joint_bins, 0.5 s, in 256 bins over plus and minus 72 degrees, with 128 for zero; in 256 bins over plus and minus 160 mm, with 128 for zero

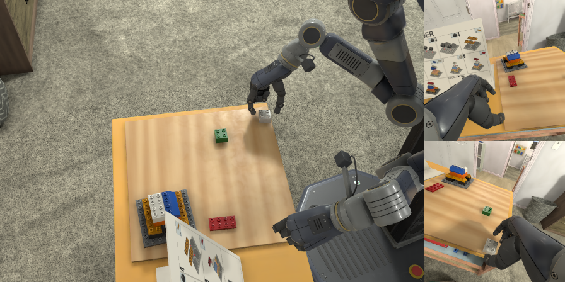R joints 63 -28 -19 136 24 -84 -20, 317 -240 45, 11 32 -94, 95 -32 0, 31, tips 15 15 125, 15 79 125, 6 43 74, -10 41 66, -21 39 59. L joints -57 25 69 124 7 -101 -5, 430 119 119, 0 -42 -91, -100 0 0, 31, tips 15 -15 125, 15 -79 125, 6 -44 74, -10 -40 67, -21 -39 60. Torso joints 491. Base. Camera 769 516 1103, -21 -55 -81, -93 37 0

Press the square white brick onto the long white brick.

131 125 128 124 129 133 122 53 128 135 128 128 121 128 128 128 127 128 128 127 128 128 128 128 128 128 128 128 128 128 81 128 128 128 128 128 128 128 128 128 128 128 128 128 128 128 129 128 128 128
